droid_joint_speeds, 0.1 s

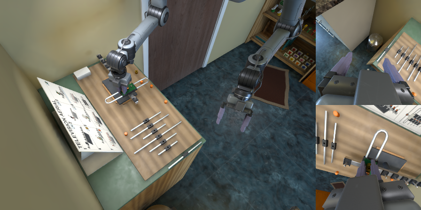R joints -2 0 -1 96 -2 -94 -5, 424 -235 141, 0 0 -100, 15 -99 0, 17. L joints -33 16 -6 124 11 -51 16, 372 298 207, 63 11 -76, 17 -98 0, 94. Torso joints 653. Base. Camera 881 197 967, -48 -24 -84, -50 87 4

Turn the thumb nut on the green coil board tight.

[0.04, 0.06, -0.19, -0.03, 0.89, 0.00, 1.28, 1.00, 0.00, 0.00, 0.00, 0.00, -0.01, 0.00, 0.00, 0.00, 0.000, 0.000, 0.000, 0.00]
